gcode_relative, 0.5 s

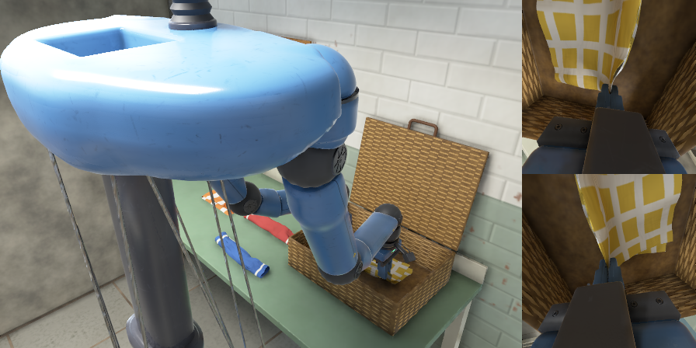R 563 -121 895, 11 0 -99, 99 -2 11, 6. L 568 63 896, 11 0 -99, -99 2 -11, 4. Base. Camera -361 -599 1772, 59 66 -47, 74 -67 -3

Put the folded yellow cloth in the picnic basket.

T1 G91 G1 X-35.7 Y0.0 Z-24.1 A0.4 B6.8 C0.0 S4.1
T2 G91 G1 X-35.4 Y-0.7 Z-23.5 A0.0 B6.7 C0.0 S4.6
